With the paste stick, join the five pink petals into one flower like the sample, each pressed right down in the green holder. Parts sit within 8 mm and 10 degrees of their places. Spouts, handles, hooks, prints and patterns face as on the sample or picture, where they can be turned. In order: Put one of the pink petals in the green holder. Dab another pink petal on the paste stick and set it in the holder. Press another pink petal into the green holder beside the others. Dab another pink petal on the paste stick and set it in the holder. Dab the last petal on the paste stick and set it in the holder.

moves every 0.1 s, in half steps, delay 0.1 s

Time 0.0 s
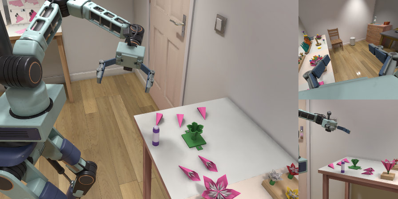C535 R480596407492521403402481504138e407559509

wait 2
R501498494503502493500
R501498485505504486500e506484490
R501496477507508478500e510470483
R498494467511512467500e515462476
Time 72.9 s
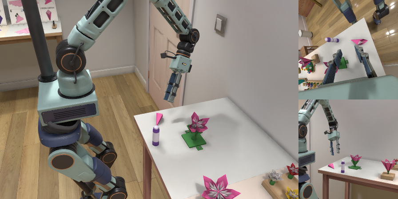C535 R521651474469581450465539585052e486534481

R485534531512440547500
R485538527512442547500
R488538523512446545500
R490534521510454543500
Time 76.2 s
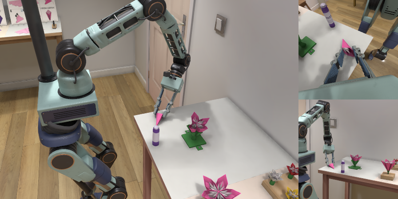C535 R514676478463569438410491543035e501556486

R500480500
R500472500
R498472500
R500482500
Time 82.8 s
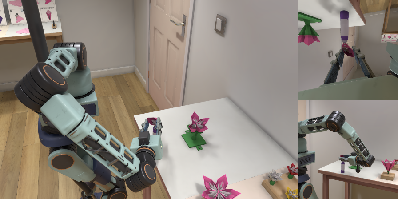C535 R503648426513514598403524509035e436574373

R510472497493498550500
R512472499492500562500
R518476498490500569500
R518478498487500575500
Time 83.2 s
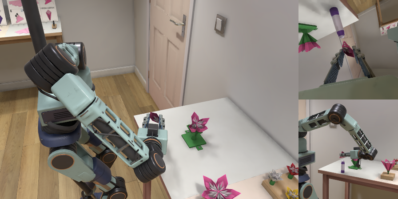C535 R506642425504523597401485508035e446562380

R520484498485502579500
R522490498483504579500
R522496496481506577500
R520500498479506576500
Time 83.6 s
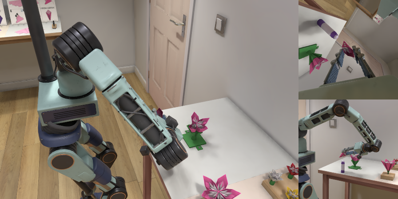C535 R510639425489533594426434515035e461556389

R516502497477506570500
R512504499480506560500
R508506499484506547500
R506506499487504535500
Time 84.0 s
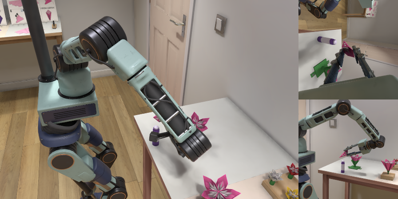C535 R514640424475539589467411530035e473556395

R502504500492502521500
R500502500497502510500
hold
hold
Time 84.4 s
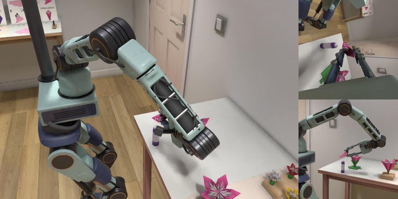C535 R514641424471540587480409535035e475557397

R500502500500500500500
hold
hold
hold
R502506500
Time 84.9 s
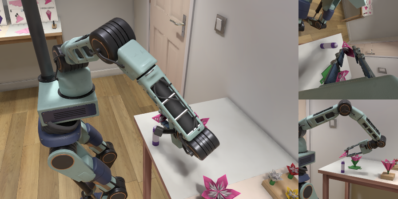C535 R514641424471540587480409535035e475557397

R502514498498500502500
R502520498498502504500
R504522498498502504500
R504520496
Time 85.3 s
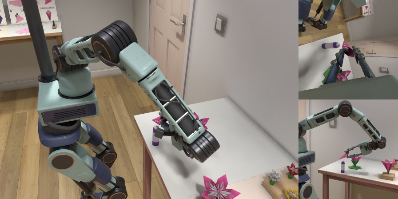C535 R515645424471540587482409536035e477559396

R504518496498502502500
R502516498
R500514500
R500508502
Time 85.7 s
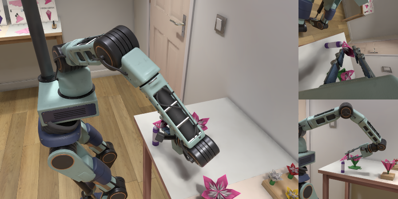C535 R515648423471541587483409537035e478562396

hold
R498496504
R495492506
R493496509
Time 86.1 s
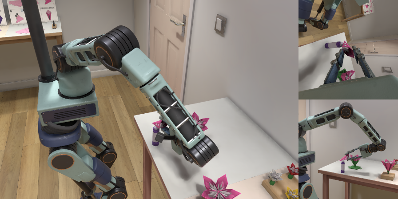C535 R515648424471541587483409537035e477561396

R493504511
R495510510
R498512504
R500508500
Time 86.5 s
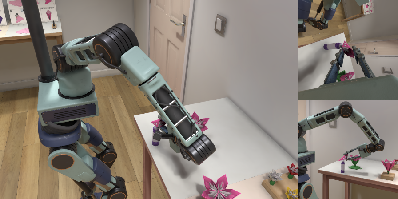C535 R514649426471541587483409537035e477561396

hold
hold
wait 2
R500494500
R500488500
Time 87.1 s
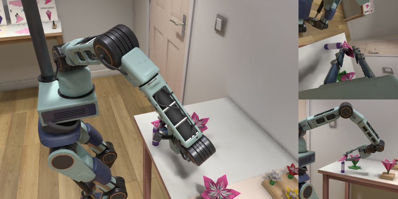C535 R514649426471541587483409537035e477561396

R500480500498498496500
R502474502499494492500
R506470505496490482500
R510468505493486469500
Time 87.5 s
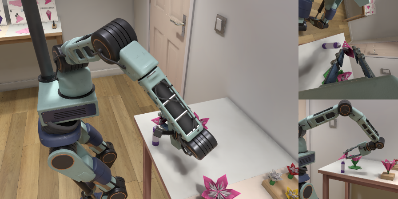C535 R515644426471544585475411538035e475555398

R513466507490478457500
R517468510487472449500
R523474514485466444500
R527478517483462444500
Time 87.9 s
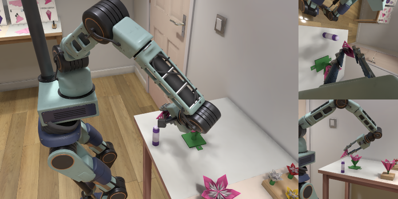C535 R518637429475562574437431537035e470542404

R528484519483460446500
R532486521483456448500
R532492521480454452500
R532498519480452454500
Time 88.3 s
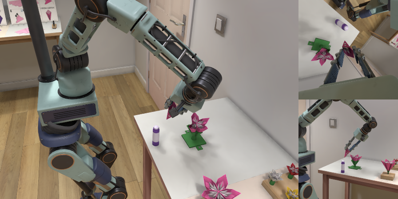C535 R525635433481580557408466518035e465532412

R532500519478448456500
R530504519478446460500
R530506519475444462500
R527508515475444466500
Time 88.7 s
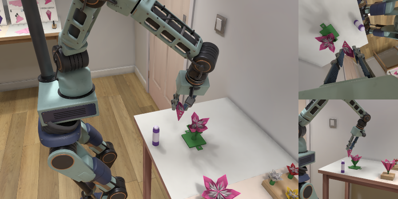C535 R533636438491594534403499475035e463526420

R523508512475446470500
R519508510476452476500
R513508509482462482500
R510506505485472487500
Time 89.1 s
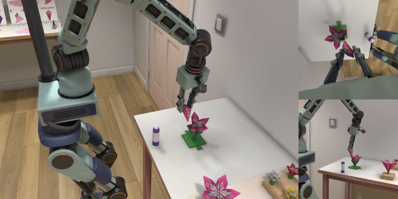C535 R536637440498598518416508446035e462522427

R504504502491484493500
R502500500496492498500
hold
R500500500
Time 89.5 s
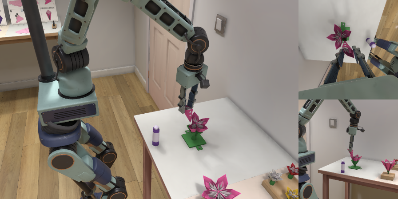C535 R537638440500599514421508439035e462521428

hold
hold
hold
R502510500500498500500
R504520500
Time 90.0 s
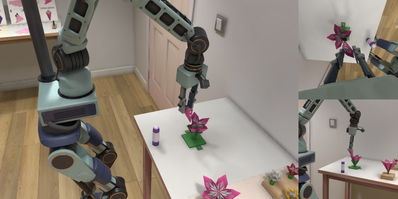C535 R537638440500599514421508439035e462522428

R508530499502498500500
R508534499
R508536499
R506532499
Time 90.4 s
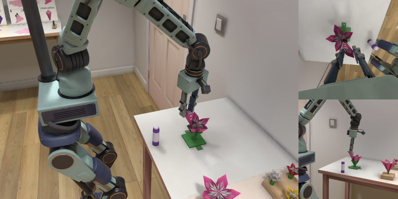C535 R538645440499599515422509438035e467525425

R506526499
R504520498500500500500
R502514498
R502512498
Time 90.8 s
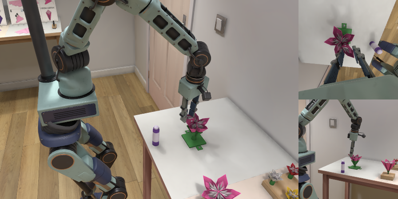C535 R539650440499599515422508438035e470528424

R502508500
R502504500500500500506
hold
hold
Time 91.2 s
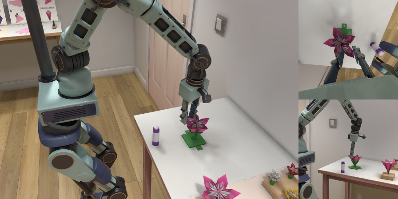C535 R540651440499599515422508438038e470528423

hold
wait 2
R498494500
R494488499
R488490495
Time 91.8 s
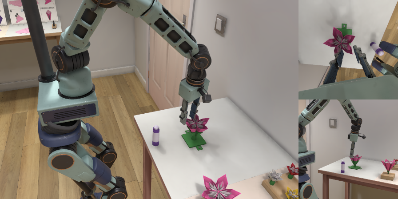C535 R539650440499599515422509438041e469528424

R483496492
R485502493
R491508493
R496510496
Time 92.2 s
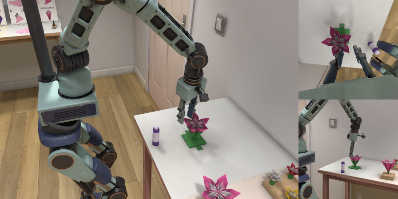C535 R536650438499599515422509438041e467526423

R500510498
hold
R502502498
hold
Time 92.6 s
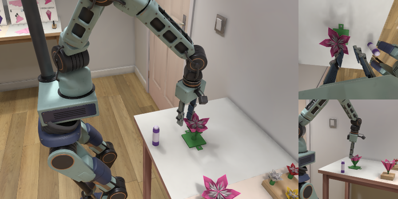C535 R536651438499599515422509438041e468527423

hold
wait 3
R500492500
R500484502
R500476500
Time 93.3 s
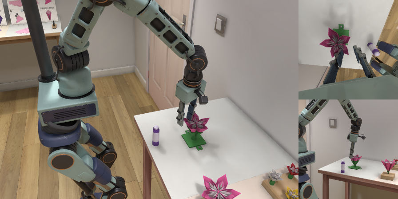C535 R537650438499599515422509438041e467527423

R500472500498500496500
R502466502495500491500
R502464504491500487500
R502464504488502481500
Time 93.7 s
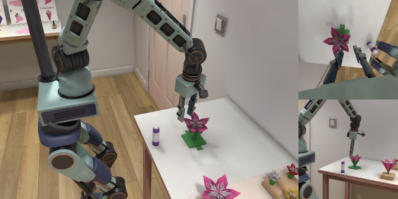C535 R537644438504599512422510438041e462521428

R502466504486502475500
R504468504485502470500
R504472504484502472500
R504478504488502479500
